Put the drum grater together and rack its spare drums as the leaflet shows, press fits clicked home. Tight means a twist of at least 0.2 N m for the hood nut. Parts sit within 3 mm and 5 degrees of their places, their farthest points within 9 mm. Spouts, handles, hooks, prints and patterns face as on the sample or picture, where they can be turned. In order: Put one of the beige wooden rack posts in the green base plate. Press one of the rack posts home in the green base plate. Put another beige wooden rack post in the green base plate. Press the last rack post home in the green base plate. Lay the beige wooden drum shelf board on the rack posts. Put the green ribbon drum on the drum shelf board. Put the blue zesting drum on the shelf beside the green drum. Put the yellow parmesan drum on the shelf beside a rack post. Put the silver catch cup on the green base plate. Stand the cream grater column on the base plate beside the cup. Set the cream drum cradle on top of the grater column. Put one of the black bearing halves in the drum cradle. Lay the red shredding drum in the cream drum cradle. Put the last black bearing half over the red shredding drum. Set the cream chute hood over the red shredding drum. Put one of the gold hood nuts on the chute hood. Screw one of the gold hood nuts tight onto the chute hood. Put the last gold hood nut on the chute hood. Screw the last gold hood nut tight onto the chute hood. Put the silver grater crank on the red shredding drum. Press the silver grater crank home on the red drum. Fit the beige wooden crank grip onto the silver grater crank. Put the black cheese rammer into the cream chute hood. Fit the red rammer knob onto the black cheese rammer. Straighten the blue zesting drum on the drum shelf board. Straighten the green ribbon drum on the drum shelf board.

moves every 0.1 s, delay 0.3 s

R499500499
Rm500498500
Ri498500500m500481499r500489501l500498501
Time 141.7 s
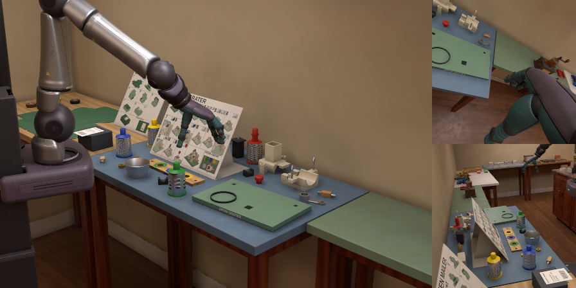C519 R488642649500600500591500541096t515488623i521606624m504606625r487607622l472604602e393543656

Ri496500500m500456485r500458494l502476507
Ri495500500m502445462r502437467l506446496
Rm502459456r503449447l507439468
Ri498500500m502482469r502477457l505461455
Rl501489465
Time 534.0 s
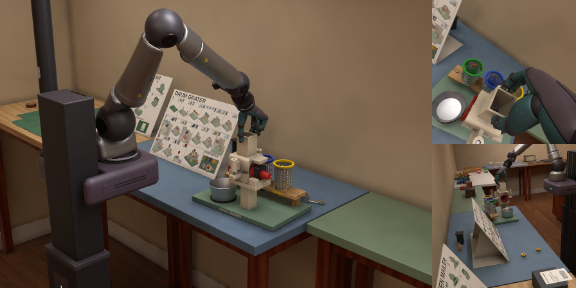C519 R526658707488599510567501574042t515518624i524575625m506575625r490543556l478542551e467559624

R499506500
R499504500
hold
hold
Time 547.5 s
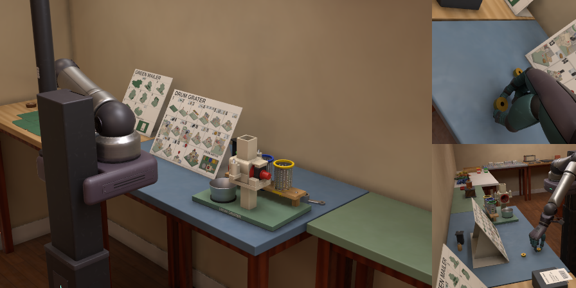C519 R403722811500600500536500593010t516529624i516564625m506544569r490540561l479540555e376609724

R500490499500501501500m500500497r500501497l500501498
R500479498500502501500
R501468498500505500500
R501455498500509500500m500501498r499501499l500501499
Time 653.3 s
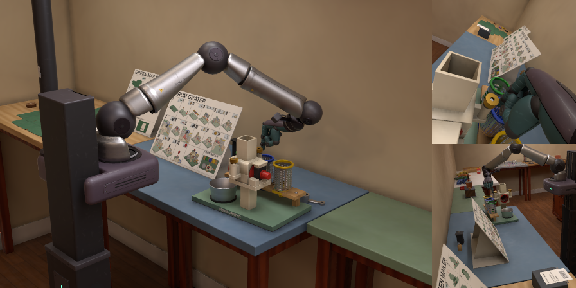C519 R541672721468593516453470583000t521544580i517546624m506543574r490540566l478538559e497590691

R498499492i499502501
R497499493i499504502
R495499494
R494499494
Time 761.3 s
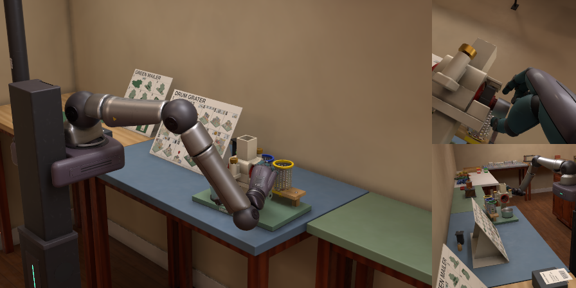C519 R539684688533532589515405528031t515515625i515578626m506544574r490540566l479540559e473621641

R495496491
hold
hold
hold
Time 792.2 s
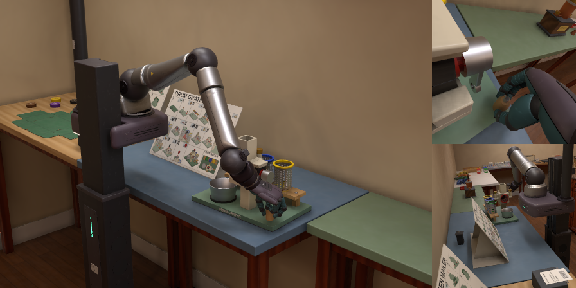C519 R543712676503596527599500489018t515530624i524562626m506564625r490543556l478542551e489599717

R501505502i498489497m500493498
R501504502
hold
R499499501
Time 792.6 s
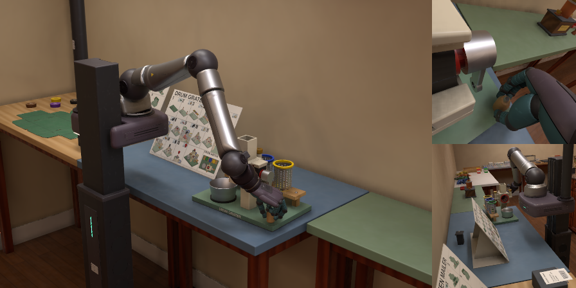C519 R544714676503596527599499489018t515530624i524562626m506564625r490543556l478542551e489600716

hold
hold
hold
hold
hold
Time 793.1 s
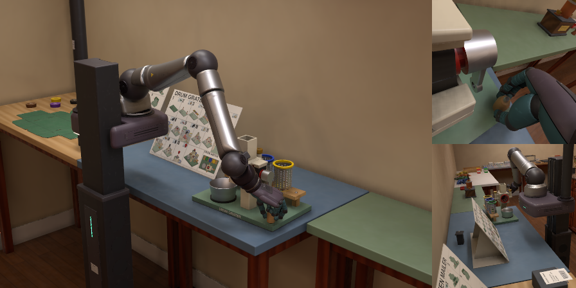C519 R544714676504596527599499489018t515530624i523562626m506564625r490543556l478542551e489600716

Rt502510498i499494498m500496499
Rt500501500i500499500m500499500
Rt500498500i500502500m500502500
Rt500496500i500504500m500504500
Rt500492499i500511499m500509499r500499502l500499501
Rt500488499i500514499m500513499r500498504l500499504
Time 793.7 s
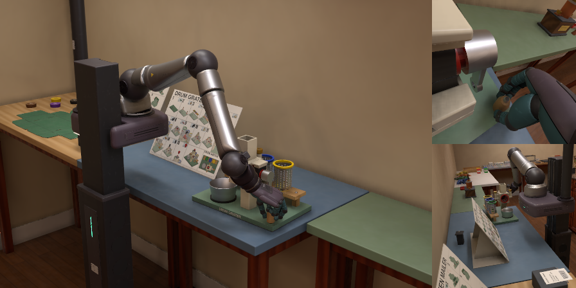C519 R544714676504596527599499489021t514528625i524563626m506565626r490543556l478542551e489600716

Rt500492500i500510500m500508500r500499503l500499503
Ri500504500r500499506l501499505
Rl500500503
Ri500499500r500499505l500500503
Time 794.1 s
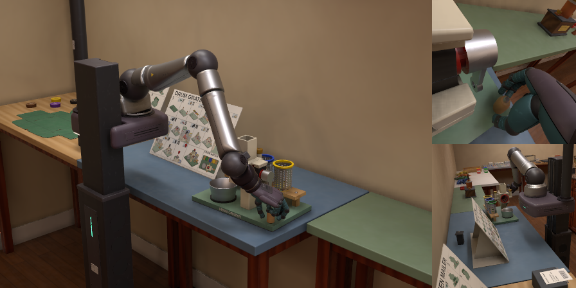C519 R544714676503596527599499489044t514517624i524577625m506577625r490541559l478540554e489600716

Rr500500502l500500502
Rr500500502
hold
Rl501500501
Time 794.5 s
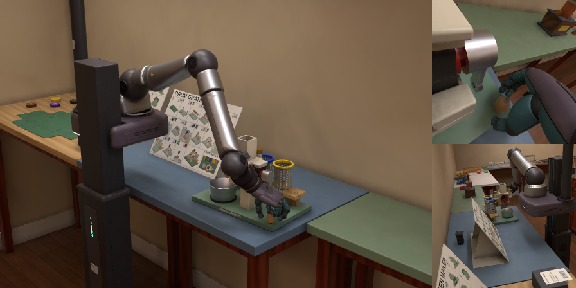C519 R544714676503596527599499489045t514517625i524576626m506577625r490541565l478540558e489600716

R499498500
R499494499
R499487497l500499501
R499477496
R499466495
R499455495
R498445496
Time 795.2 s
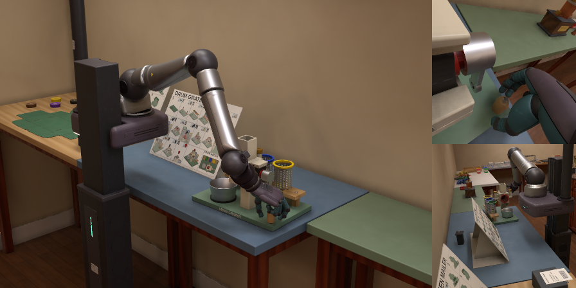C519 R544712676503596527599499489045t514517625i524576626m506577625r490541566l479539559e488598716

R499436498
R499432500e491462522
R499433501
R500441501
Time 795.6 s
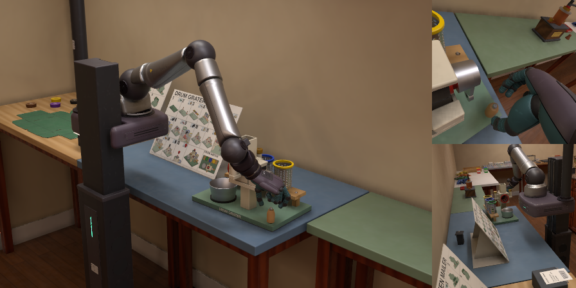C519 R544697674504596526599499489045t514517625i524576626m506577625r490541566l479539560e486588720

R499454501
R499470501
R499484501
R499493501500500500500
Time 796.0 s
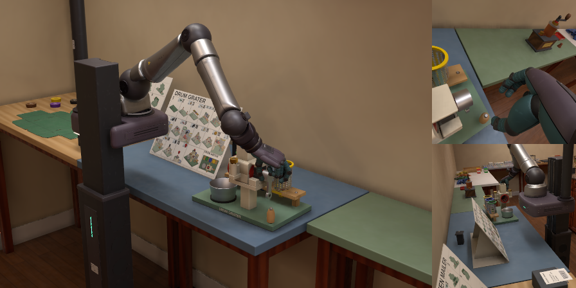C519 R544676674504596526599499489045t514517625i524576626m506577625r490541566l479539560e483578727

hold
hold
hold
B498499500
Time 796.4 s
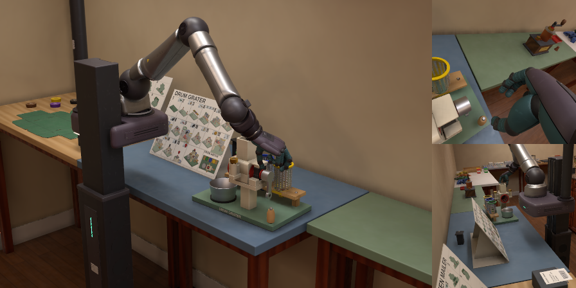C519 R543671674504596526599499489045t514517625i524576626m506577625r490541566l479539560e482576728

B492494500
B482487500
R499500498 B472480500
B463474500
B456468500
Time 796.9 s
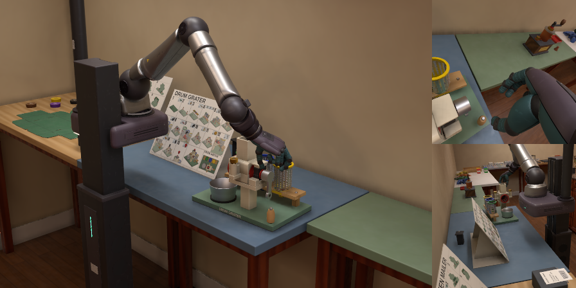C519 R543670672504596526599499489045t514517625i524576626m506577625r490541566l479539560e481576724

B450464500
B447462501
B445461501
B446461500
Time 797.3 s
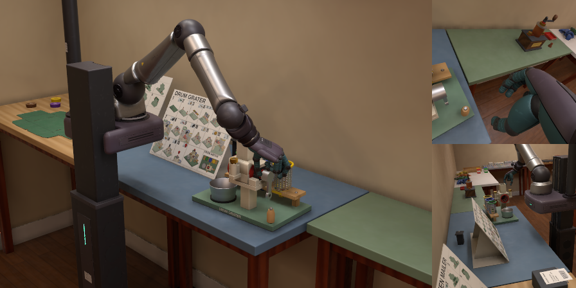C519 R539670652504596526599499489045t514517625i524576626m506577625r490541566l479539560e477576702

B448463500
B453466500
B459471500
B467476500
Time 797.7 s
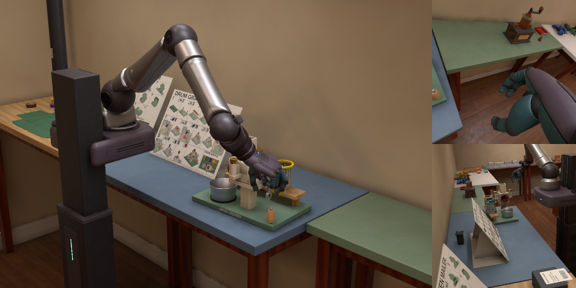C519 R534671624504596527599499489045t514517625i524576626m506577625r490541566l479539560e472576675

B475483500
B485490500
hold
hold
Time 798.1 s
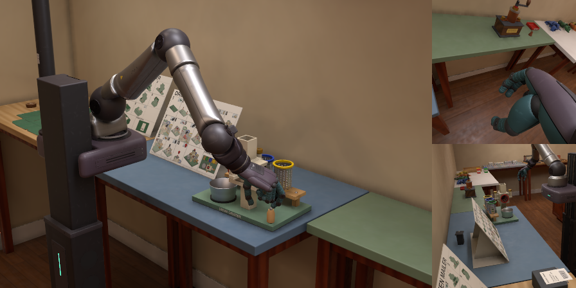C519 R530671604504596527599499489045t514517625i524576626m506577625r490541566l479539560e468576657

hold
hold
hold
hold
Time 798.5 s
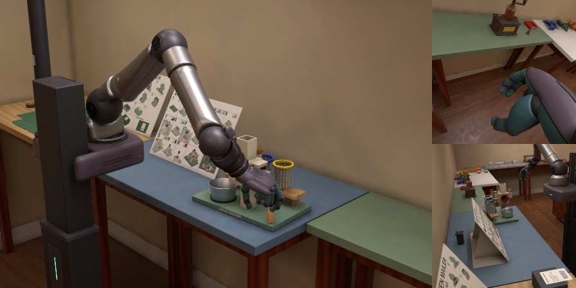C519 R530670602504596526599499489045t514517625i524576626m506577625r490541566l479539560e468576656

hold
hold
R499500502501502501500
R500501504502504503500
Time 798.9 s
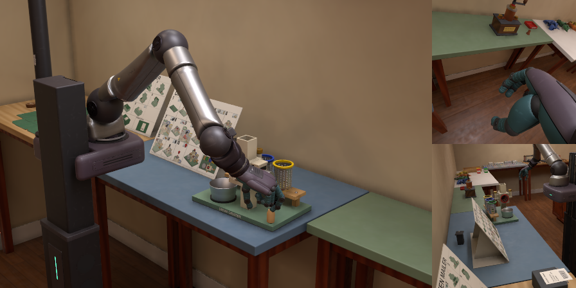C519 R530671602504596526599499489045t514517625i524576626m506577625r490541566l479539560e468576656

R500503507504508506500
R500505510506511509500
R500507512508515512500
R501508513510516513500
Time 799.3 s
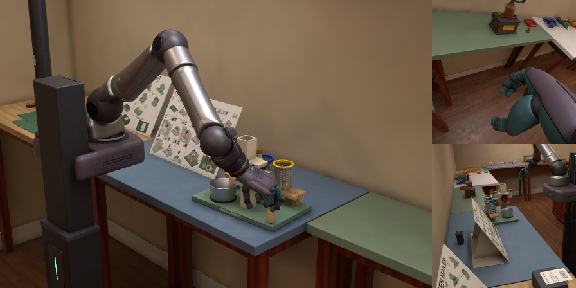C519 R530671603502596528599502486045t514517625i524576626m506577625r490541566l479539560e469576657

R501508514510518514500
R501509514510518514500
R500508514510518514500
R500509514510518514500
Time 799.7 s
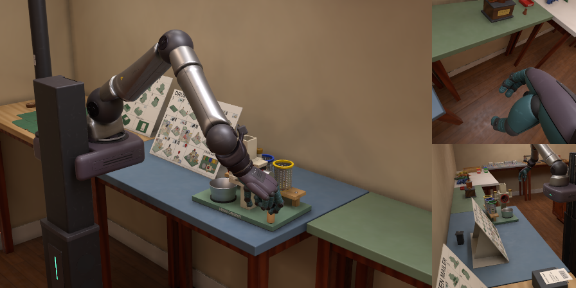C519 R530674607495592539594518470045t514517625i524576626m506577625r490541566l479539560e473577661

R500509514510518514500
R500509514510518514500
R500508514510518514500
R499509514511518515500
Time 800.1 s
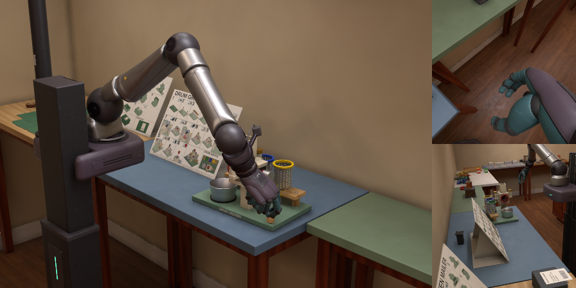C519 R530676612490586551581537455045t514517625i524576626m506577625r490541566l479539560e477580665

R500509515511518514500
R499509514510518514500
R499509514510518514500
R499509514510517514500e512517505
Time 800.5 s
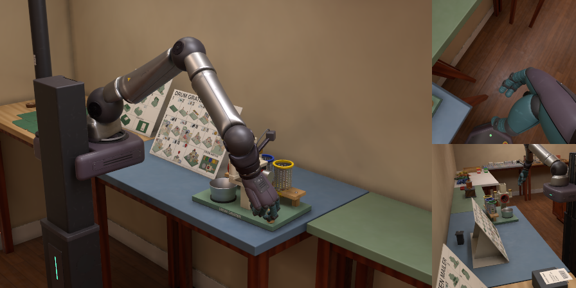C519 R530679617488577563564555445045t514517625i524576626m506577625r490541566l479539560e481584667

R499509514510517514500
R499509515510518514500
R498509515511518514500
R498509515511518514500
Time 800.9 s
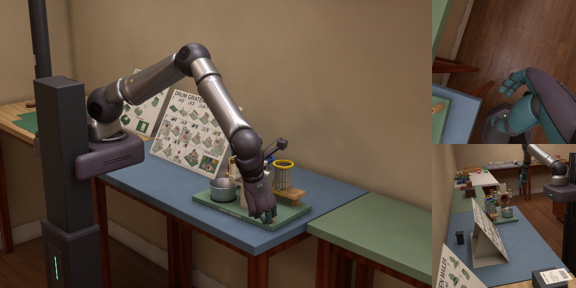C519 R531682622490567573542570442045t514517625i524576626m506577625r490541566l479539560e485589669

R498509514511518514500
R498509514510518514500
R498510515510518515500
R498509515510518514500
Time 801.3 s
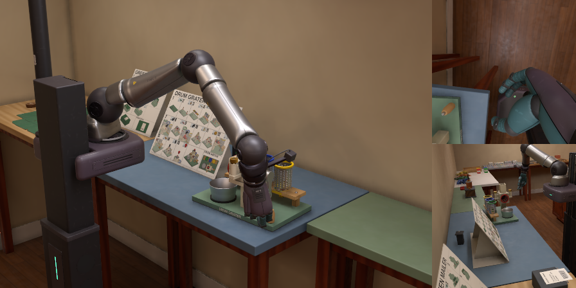C519 R531685627497557582518581445045t514517625i524576626m506577625r490541566l479539560e487593669

R498509515511518514500
R498509515511518514500
R497509515511517514500
R497509515510517514500
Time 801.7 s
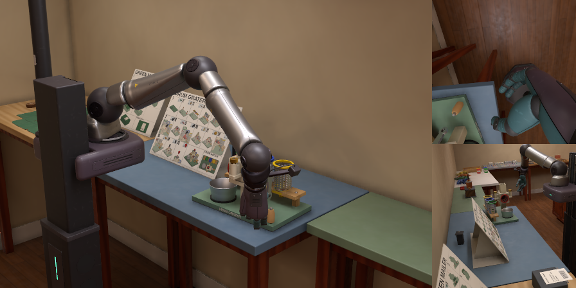C519 R531688632506547588494588454045t514517625i524576626m506577625r490541566l479539560e489597669

R497509515510517514500
R497509515510518514500
R497509515510518514500e504513499
R497508516511518514500
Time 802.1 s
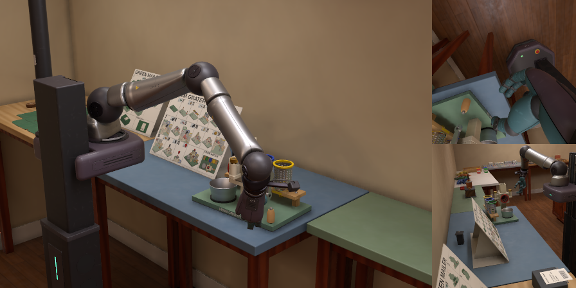C519 R531690637517538591471590468045t514517625i524576626m506577625r490541566l479539560e490601667

R497509516511518514500
R498508516511518514500
R497508516510518514500
R497508516510518514500
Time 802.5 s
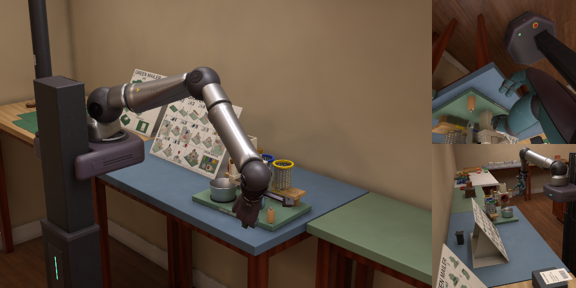C519 R531693642530531590452587487045t514517625i524576626m506577625r490541566l479539560e491605667

R497508516510517514500
R498508516510517514500
R497508517511518514500
R497508517511518514500
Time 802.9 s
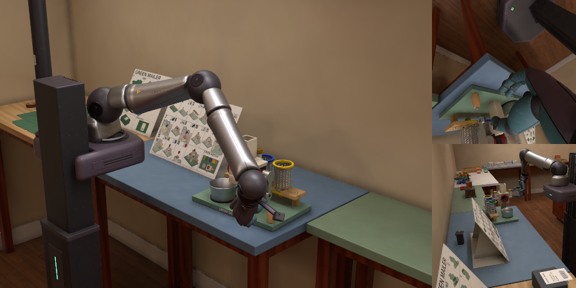C519 R531696647544526586438578508045t514517625i524576626m506577625r490541566l479539560e491607666

R497508517511518514500
R498508517510518514500
R498508517510518514500
R498507517510518514500e502503503
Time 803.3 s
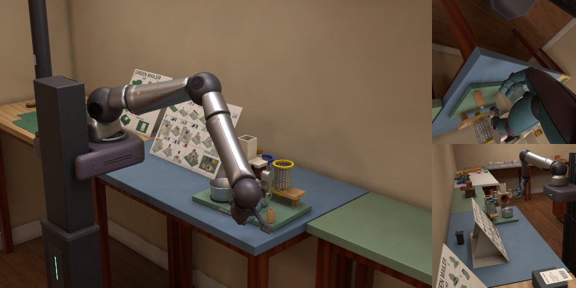C519 R531699652557524579431565530045t514517625i524576626m506577625r490541566l479539560e491608666

R497507517510517514500
R497507517510518514500
R498507517510518514500
R498507517511518514500
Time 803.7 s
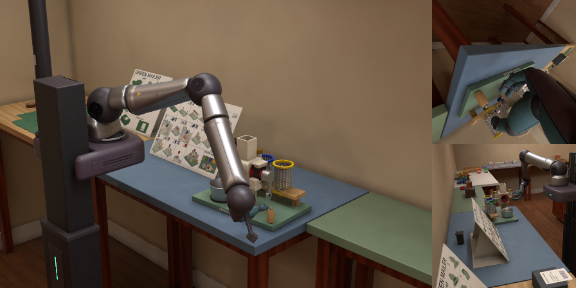C519 R531701657568526569430549551045t514517625i524576626m506577625r490541566l479539560e492609667

R498507517511518514500
R498507517511517514500
R498507517510518514500
R499507517510517514500
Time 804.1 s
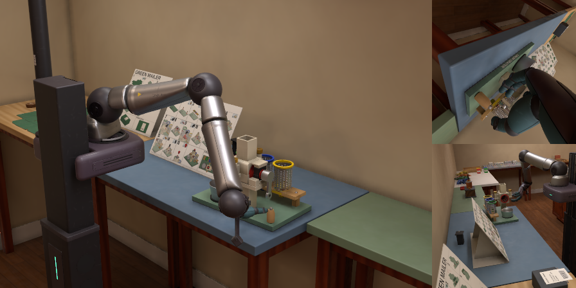C519 R531704662576530557436531570045t514517625i524576626m506577625r490541566l479539560e492609667

R499507517510517514500e502500505
R500506517510516513500
R503507515508514511500
R506507513506511508500
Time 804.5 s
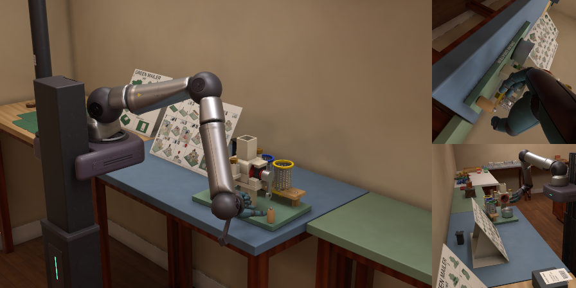C519 R531707667581537545448513584045t514517625i524576626m506577625r490541566l479539560e492608668

R507506510
R506504507
R504502504
hold
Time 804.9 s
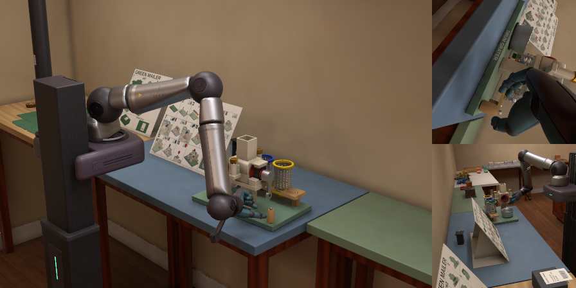C519 R533710671583542537459501591045t514517625i524576626m506577625r490541566l479539560e492608669

hold
hold
hold
R501500501
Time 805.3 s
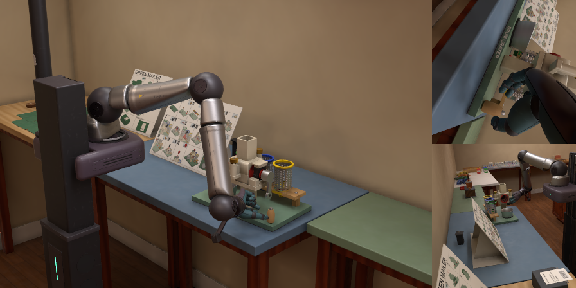C519 R535710672583542537459500591045t514517625i524576626m506577625r490541566l479539560e493609670

R503501501
R505502502
R505503502
R505503503
R505503503
R505502503
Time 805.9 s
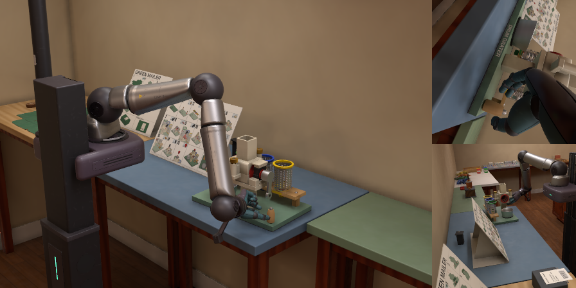C519 R536711673583542537459500591045t514517625i524576626m506577625r490541566l479539560e493610670

R505502503
R505502503
R505503503
R505503503
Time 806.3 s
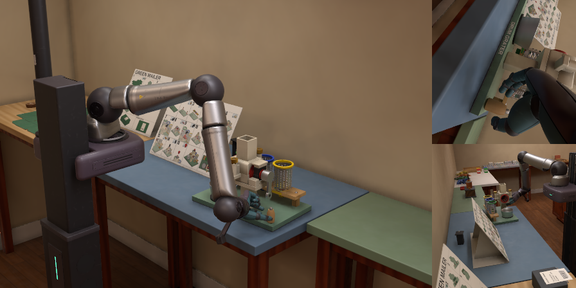C519 R538712674583542537459500591045t514517625i524576626m506577625r490541566l479539560e493611670

R505503503
R505502502
R505502502
R505502502
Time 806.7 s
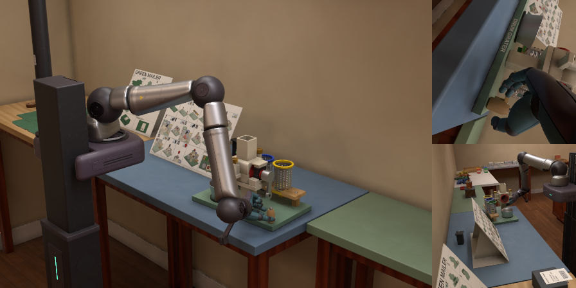C519 R540713675583542537459500591045t514517625i524576626m506577625r490541566l479539560e494612670

R504502502
R502501502
hold
hold
